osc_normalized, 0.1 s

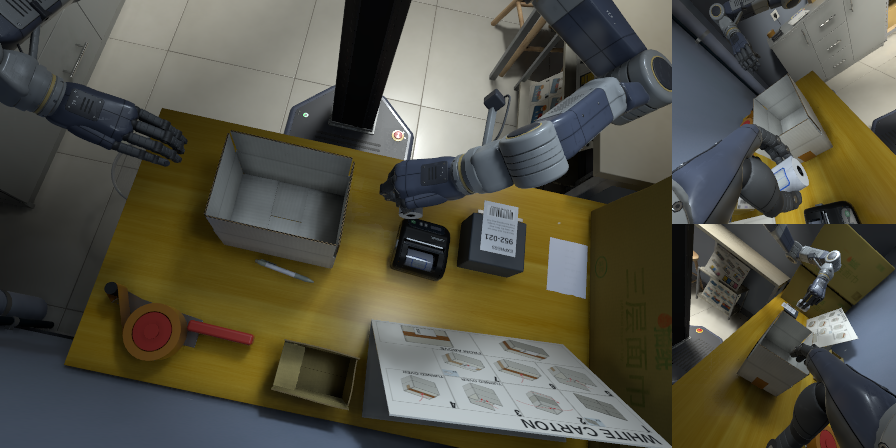R 493 -335 1010, -7 7 -100, 0 100 7, 96, tips 15 -31 112, 21 123 112, 4 124 114, -13 125 109, -29 121 89. L 475 125 986, -1 0 -100, -14 99 0, 36, tips 14 -11 124, 24 -62 126, 6 -63 126, -10 -43 56, -22 -42 51. Base. Camera 765 13 1645, -30 1 -95, -21 98 7

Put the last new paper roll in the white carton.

[0.000, 0.000, 0.000, 0.000, 0.000, 0.000, -1.00, 0.000, 0.000, 0.000, 0.000, 0.000, 0.000, 0.000, 0.000, 0.000, 0.000, 0.000, 0.000, 0.000, 0.000, 0.000, 0.041, -0.105, 0.042, 0.006, 0.004, -0.023, 0.55, 0.000, 0.000, 0.000, 0.000, 0.000, 0.000, 0.000, 0.000, 0.000, 0.000, 0.000, 0.000, 0.000, 0.000, 0.000, 0.000, 0.000, 0.000]
